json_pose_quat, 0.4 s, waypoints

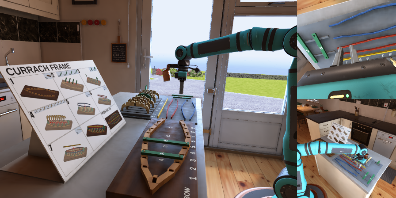R 561 -367 81, 0 1 -100, 5 100 1, 21. Camera 573 828 309, 15 -96 -23, -99 -16 3
{"arm": {"position": [0.561, -0.367, 0.081], "rotation": [0.001, 0.024, 1.000, 0.005], "gripper": 0.021}}

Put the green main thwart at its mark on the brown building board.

{"arm": {"position": [0.553, -0.516, 0.058], "rotation": [0.000, 0.024, 1.000, 0.000]}}
